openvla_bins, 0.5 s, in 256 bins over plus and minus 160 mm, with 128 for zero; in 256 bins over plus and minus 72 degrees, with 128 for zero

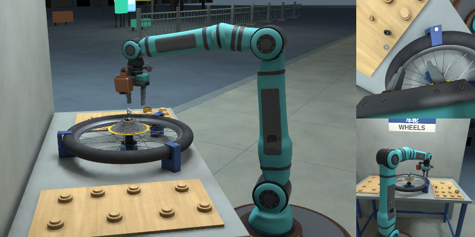R -180 -73 1807, -1 96 27, 91 12 -40, 57. Camera 601, 0 -96 -28

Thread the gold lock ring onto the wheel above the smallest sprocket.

134 122 241 128 115 124 132
